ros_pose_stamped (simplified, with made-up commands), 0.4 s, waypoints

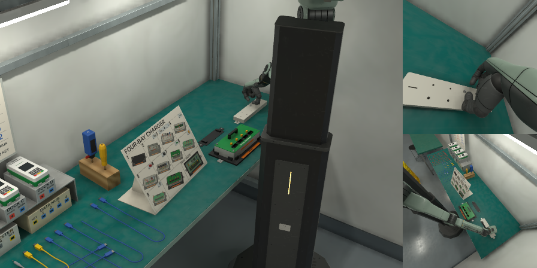R 611 332 41, -2 0 -100, 60 80 -1, 12, tips 22 34 129, 24 78 131, 8 53 89, -14 48 80. Base. Camera -1892 -173 1428, 81 25 -53, 30 -95 0
pose: {position: {x: 0.6107, y: 0.3316, z: 0.0406}, orientation: {x: -0.319, y: -0.948, z: 0.001, w: 0.009}}
gripper: {position: 0.0121}
thumb: {thumb_x: 0.0219, thumb_y: 0.0342, thumb_z: 0.1286}
index: {index_x: 0.0236, index_y: 0.0781, index_z: 0.1306}
middle: {middle_x: 0.0077, middle_y: 0.0527, middle_z: 0.0891}
ring: {ring_x: -0.0135, ring_y: 0.0484, ring_z: 0.0796}
base: {forward: 0.0000, left: 0.0000, turn_left: 0.000}

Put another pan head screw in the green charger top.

pose: {position: {x: 0.6101, y: 0.3324, z: 0.0275}, orientation: {x: -0.320, y: -0.947, z: 0.001, w: 0.000}}
gripper: {position: 0.0127}
thumb: {thumb_x: 0.0220, thumb_y: 0.0357, thumb_z: 0.1286}
index: {index_x: 0.0236, index_y: 0.0765, index_z: 0.1305}
middle: {middle_x: 0.0077, middle_y: 0.0529, middle_z: 0.0893}
ring: {ring_x: -0.0135, ring_y: 0.0484, ring_z: 0.0797}
base: {forward: 0.0001, left: 0.0000, turn_left: 0.000}
